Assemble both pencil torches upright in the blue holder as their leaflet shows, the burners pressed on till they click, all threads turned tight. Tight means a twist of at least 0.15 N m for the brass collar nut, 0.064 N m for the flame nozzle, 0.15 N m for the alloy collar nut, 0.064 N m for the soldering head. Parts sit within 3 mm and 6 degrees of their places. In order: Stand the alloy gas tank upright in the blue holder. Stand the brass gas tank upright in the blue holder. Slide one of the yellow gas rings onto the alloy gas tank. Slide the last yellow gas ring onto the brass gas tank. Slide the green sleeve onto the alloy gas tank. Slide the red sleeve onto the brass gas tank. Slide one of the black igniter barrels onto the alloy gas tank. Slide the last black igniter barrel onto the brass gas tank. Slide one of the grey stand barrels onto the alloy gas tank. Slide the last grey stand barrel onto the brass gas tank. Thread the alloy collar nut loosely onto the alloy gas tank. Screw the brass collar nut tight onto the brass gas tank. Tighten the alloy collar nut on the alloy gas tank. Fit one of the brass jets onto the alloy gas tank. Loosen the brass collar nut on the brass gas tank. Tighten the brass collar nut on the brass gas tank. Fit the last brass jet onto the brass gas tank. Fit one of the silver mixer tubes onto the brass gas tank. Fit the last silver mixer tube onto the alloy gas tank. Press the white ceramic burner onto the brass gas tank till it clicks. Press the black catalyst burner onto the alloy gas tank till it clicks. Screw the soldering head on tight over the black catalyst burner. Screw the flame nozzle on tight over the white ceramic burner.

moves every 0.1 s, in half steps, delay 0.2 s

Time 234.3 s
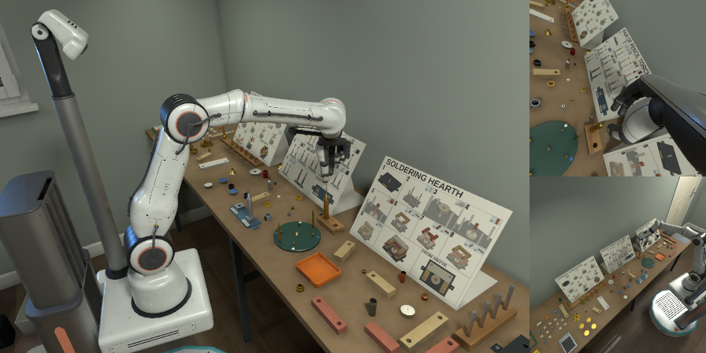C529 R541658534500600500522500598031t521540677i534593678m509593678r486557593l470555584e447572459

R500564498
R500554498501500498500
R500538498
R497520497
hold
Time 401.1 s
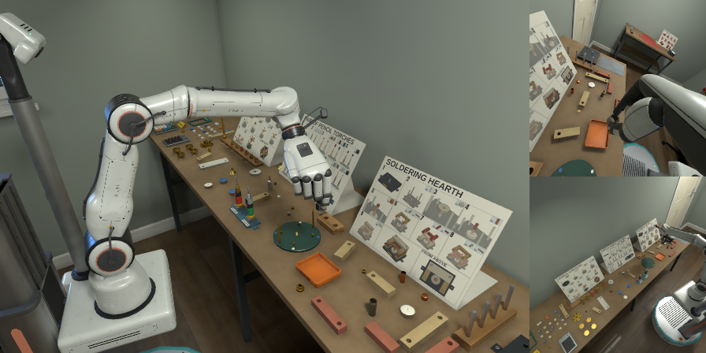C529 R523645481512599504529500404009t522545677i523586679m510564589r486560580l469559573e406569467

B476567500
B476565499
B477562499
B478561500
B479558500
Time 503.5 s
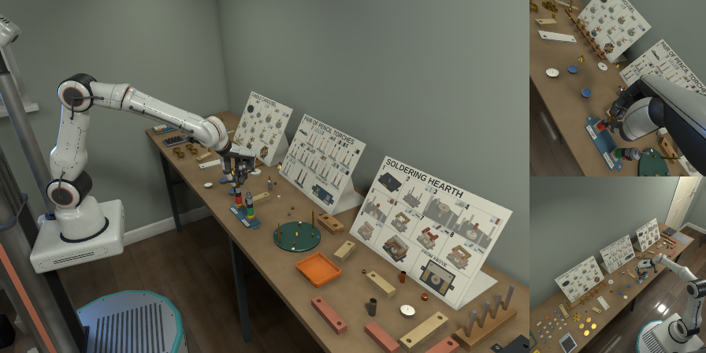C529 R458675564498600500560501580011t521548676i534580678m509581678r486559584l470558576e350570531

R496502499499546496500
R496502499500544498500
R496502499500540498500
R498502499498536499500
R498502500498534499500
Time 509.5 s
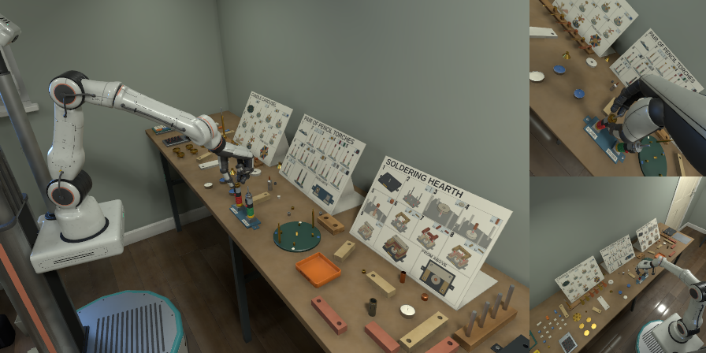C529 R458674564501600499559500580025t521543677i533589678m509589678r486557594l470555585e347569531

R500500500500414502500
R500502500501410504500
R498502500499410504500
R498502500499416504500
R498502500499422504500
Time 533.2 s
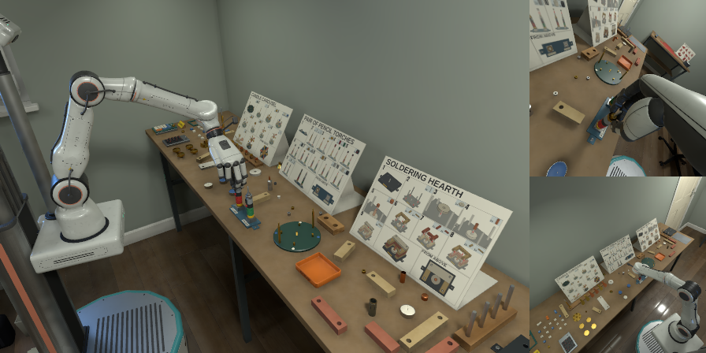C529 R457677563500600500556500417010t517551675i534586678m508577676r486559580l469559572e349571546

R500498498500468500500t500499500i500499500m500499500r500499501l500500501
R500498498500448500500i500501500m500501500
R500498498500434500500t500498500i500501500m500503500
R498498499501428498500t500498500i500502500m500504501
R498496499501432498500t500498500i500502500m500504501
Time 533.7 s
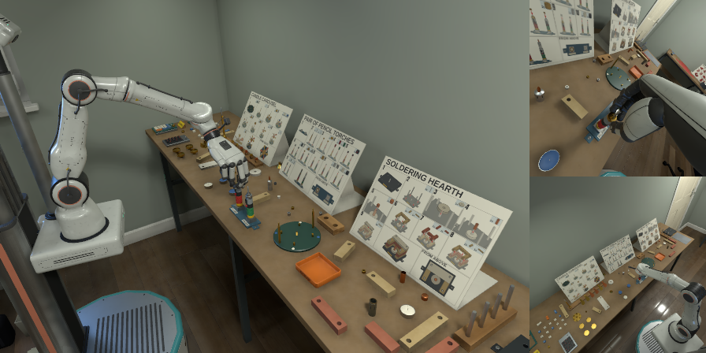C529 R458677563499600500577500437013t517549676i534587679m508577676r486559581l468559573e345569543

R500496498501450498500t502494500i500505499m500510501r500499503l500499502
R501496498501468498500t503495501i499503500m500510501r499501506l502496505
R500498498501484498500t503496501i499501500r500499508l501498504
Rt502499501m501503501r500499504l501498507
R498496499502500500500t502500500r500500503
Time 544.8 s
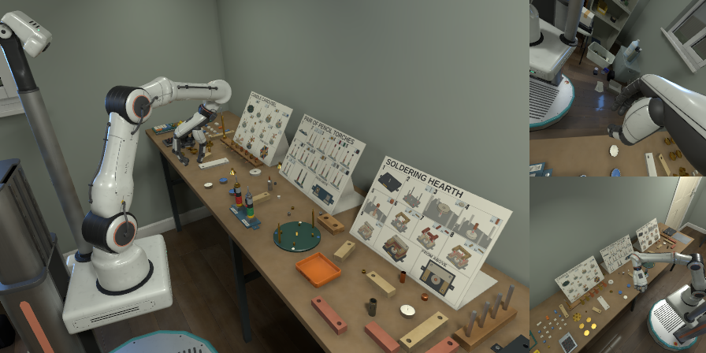C529 R417658581500600500400500495032t521540676i534593678m509593678r486557594l470556584e397574501

B527442500
B525446499
B523451500
B521454500
B518460500
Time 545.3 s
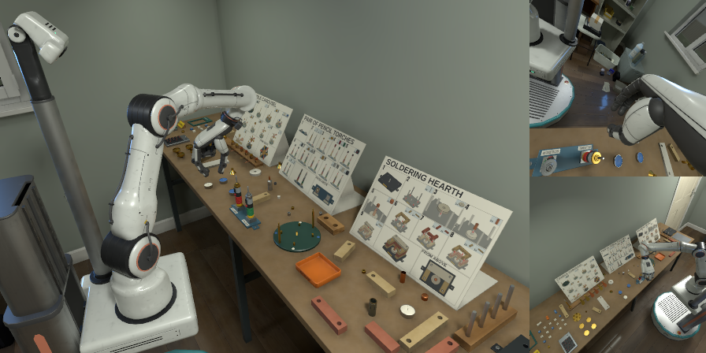C529 R442658553500600500400500495032t521540676i534593678m509593678r486557594l470556584e426574471

B516466500
B513472500
B510478500
B507484500
B505491500
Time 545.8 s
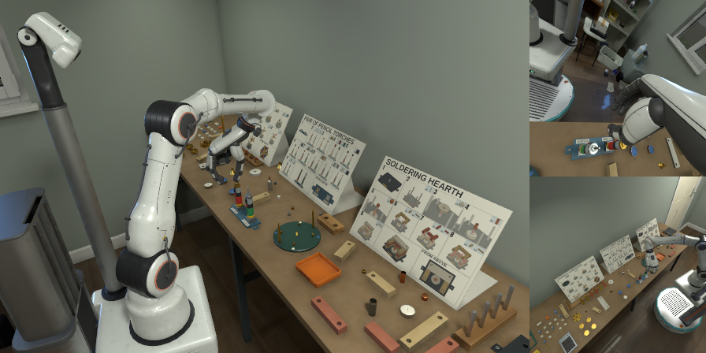C529 R456658539500600501400500495032t521540676i534593678m509593678r486557594l470556584e439574456

hold
hold
hold
hold
R520498507
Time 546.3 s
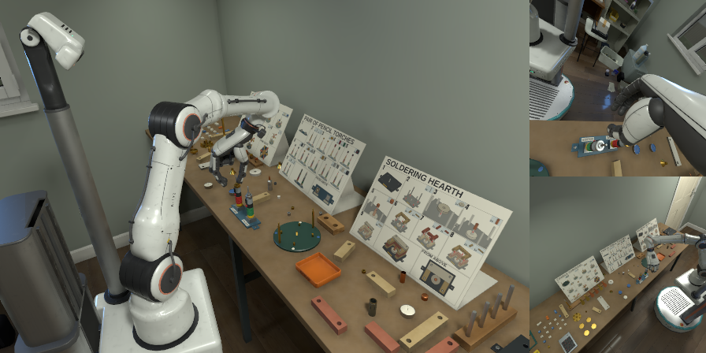C529 R457658537500600500400500495032t521540676i534593678m509593678r486557594l470556584e441574455

R542498519
R551502525
R549504523
R530518515
R514534507
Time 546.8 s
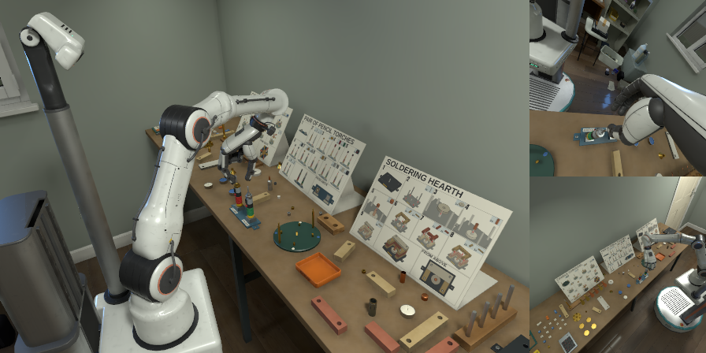C529 R467658542499600500400499495032t521540676i534593678m509593678r486557594l470556584e447579461

R504550499
R500558498
R500554498
R498540499
R499520496
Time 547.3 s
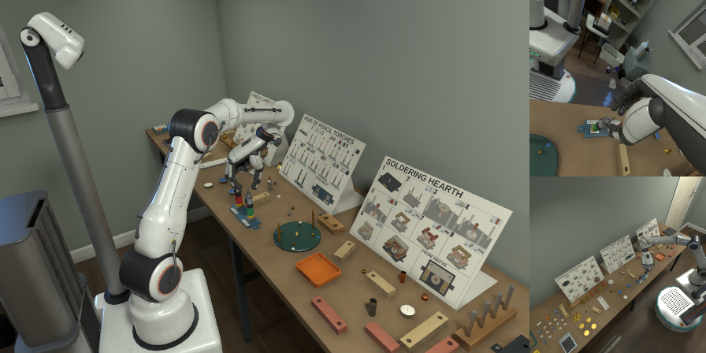C529 R469670543500600500400500495032t521540676i534593678m509593678r486557594l470556584e449582464

hold
hold
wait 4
Rt500504500i500494500m500495500
hold
Ri500494500m500495500
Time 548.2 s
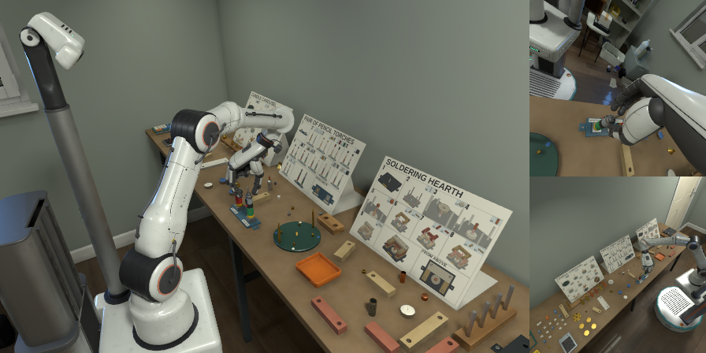C529 R469674543500600500400500495032t521540676i534593678m509593678r486557594l470556584e449583465

Rt500503500i500494500m500495500
Rt500503500i500494500m500495500
Rt500503500i500494499m500495500
Rt500499500i500498499m500495500
Rm500495500
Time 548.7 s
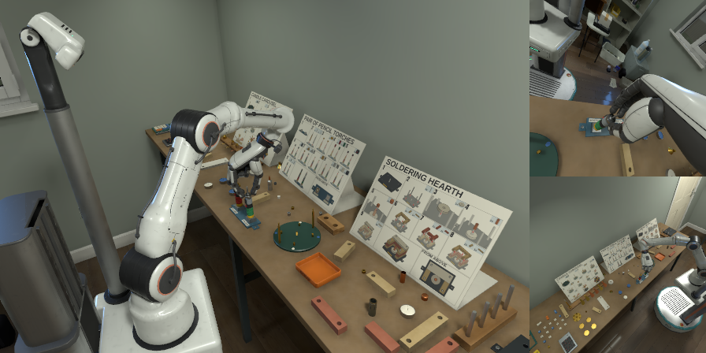C529 R469674543500600500400500495018t521545676i534584679m509584678r486557594l470556584e449583465

Rm500495500
Rm500495500
Ri499501500m500495500
Rt501503500i499500500m500499500
Rt501507499i499498500m499499499r500500497l500500498
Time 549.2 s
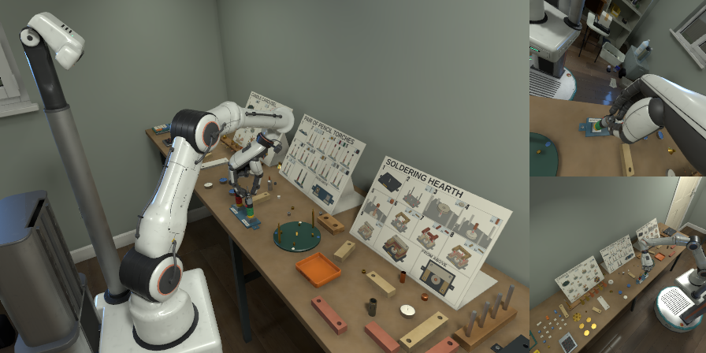C529 R469674543500600500400500495015t521543676i534583678m509577678r486557594l470556584e449583465

Rr500500496l501500496
R500498498500510500500t501507499i500495499m500498499r500500496
R500500498500526500500r500500496l501501496
R499500496500548500500i499494498r500500496l500501497
R501500494500570500500m500499500r500501496l500501497
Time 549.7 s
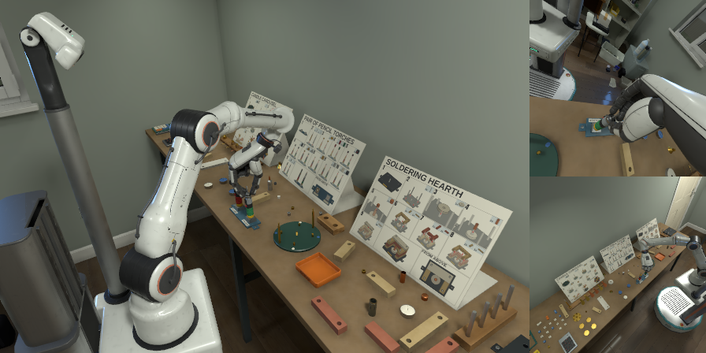C529 R469674543500600500400500501011t521547676i534583678m509574677r486557590l470556581e449581463

R501500494502584500500l500501497
R501500494504592501500r499502498
R500500492504594499500
R500500492504596499500
R498500492504588499500
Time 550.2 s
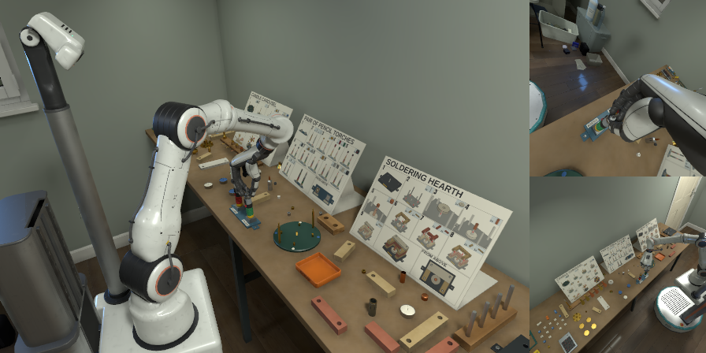C529 R470674543499600498426501568010t520547676i534582678m509573677r486558585l470558576e440570445

R499500494503572497500
R499500496503564497500t504506499i499495499r500501499
R497500497503558497500
R497500495501546498500
R497500497501540498500
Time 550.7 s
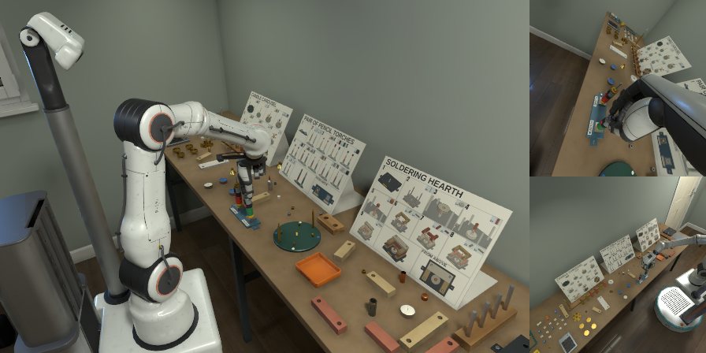C529 R470674542499600499486501599010t520547677i534582678m509573677r486559585l469558576e429565433

R497502497501538498500
R497502497501536498500
R497502497500532498500
R498502499500530500500
R498502499500530500500
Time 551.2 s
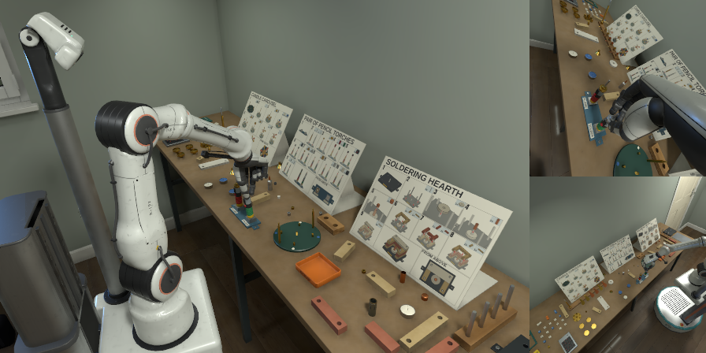C529 R470674542499600500526500597009t520548677i534582678m509573677r486559584l469558576e424564426

R497502497500530498500
R497502497500530498500
R498502499500532500500
R500502498500538500500
R500502498498540499500
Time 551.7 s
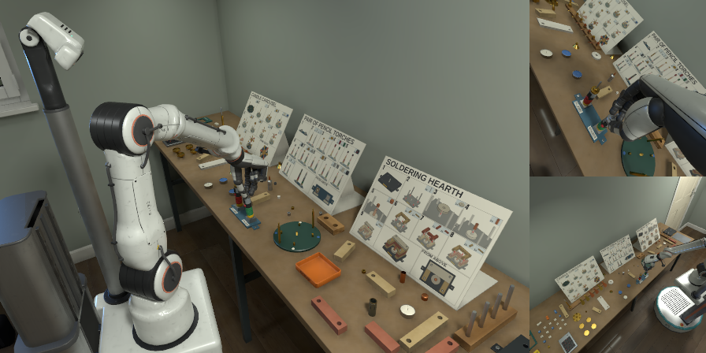C529 R470674542499600500555500583008t521548676i534581678m509573677r486559584l469558576e422563425

R500502498498540499500
R500504498498554500500
R500504498500570500500
R500504498498580499500
R500504498498588499500
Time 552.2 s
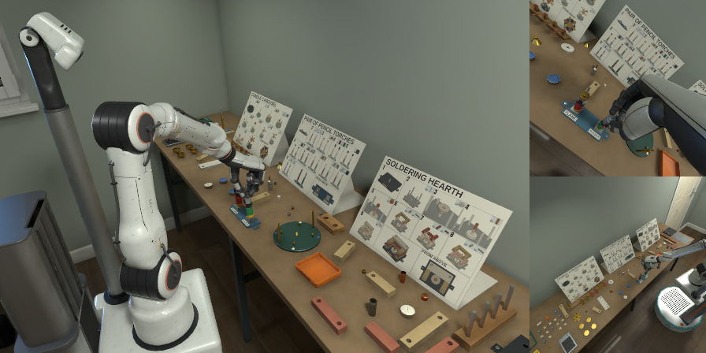C529 R470674542499600501586501551008t521548676i533581678m509573677r486559584l469558576e423564431

R500504498498594499500t503506498i499494498m500497499
R500504498496596501500
R500504498496596501500
R500504498497594503500t501506498i500496499
R500506498497594503500t500507498r500500498l500501499
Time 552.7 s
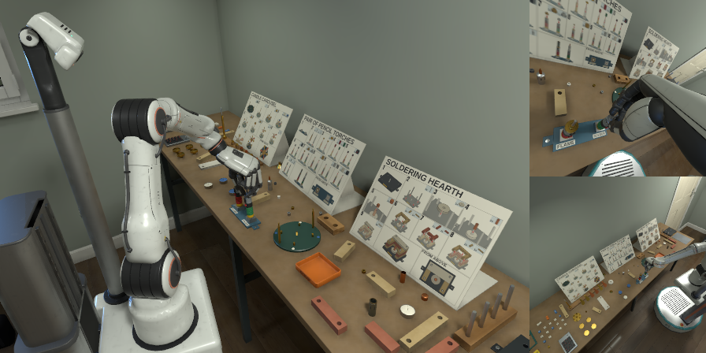C529 R470674542500600501595500468006t521549676i533579678m509572677r486559584l469558576e425571454

R500506498497594503500t501508498i499496499r500501497l500501498
R500506498499590502500
R500506500499588502500r500501497l500501498
R500506500499572504500
R500506498499550504500
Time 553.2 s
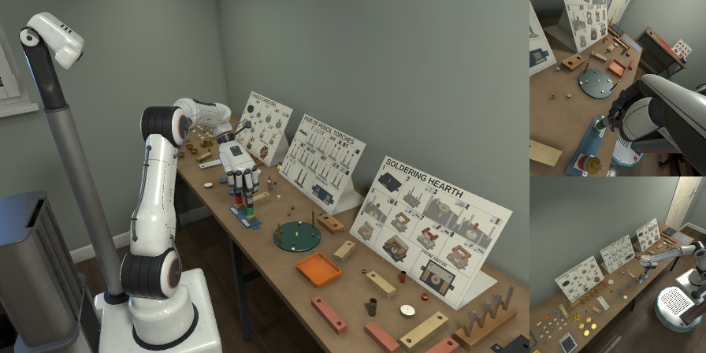C529 R470674542501600501535500406003t520551675i534580678m509571676r486560582l469559574e433584474

R500504498499528502500
R498504499500512502500
hold
R500504498
hold
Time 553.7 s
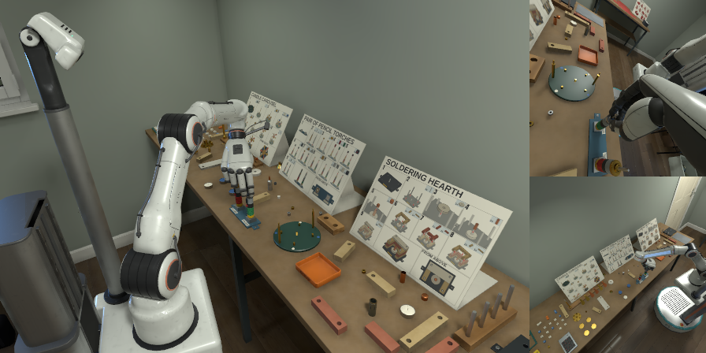C529 R470674542501600500502500400003t520551675i534580678m509571676r486560580l469559573e436588477

hold
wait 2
R500500498500482502500t501503499i499497499
R500496498500462502500t500501500i500499500
R499498496500440500500t500499500i500501500m500501500
R499498496500420498500t500498500i500502500m500503500
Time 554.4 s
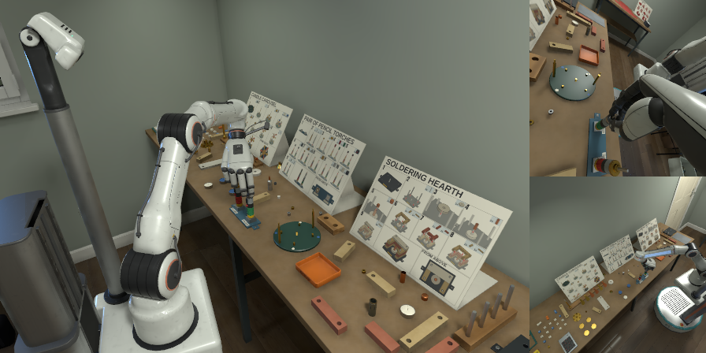C529 R470674542500600500508500400003t520551675i534580678m509570676r486560580l469559573e436587477

R499498496501410498500t500497500i500503500m500504500
R499496496502408500500t500497500i500503500m500504500
R499496496500404498500t501492501i500509500m500512501r500499502l501498503
R500496498501406498500i500509500m500515502r500497509l500498504
R498496499501406498500t501496501i500505500l501497508
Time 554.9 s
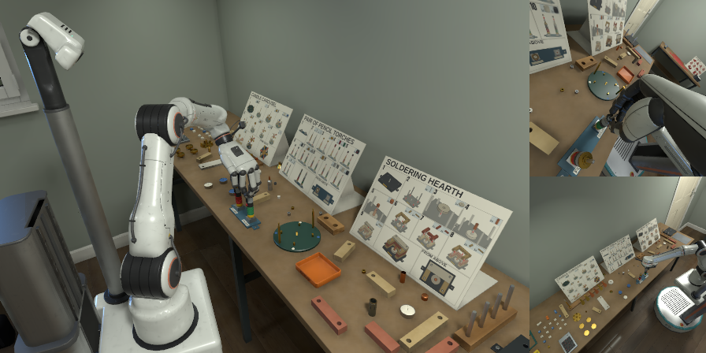C529 R470674541499600500578501438011t520547676i534584678m509575676r486560580l469559573e426573459

R498494499501404498500t501500500r500499504l500499505
R498496499504406499500t500502500m500502500r500500503l501500503
R500496498504408499500i500499500r500500503l501500502
R500496498504420499500l501500502
R500494498504430499500r500500503l500500502
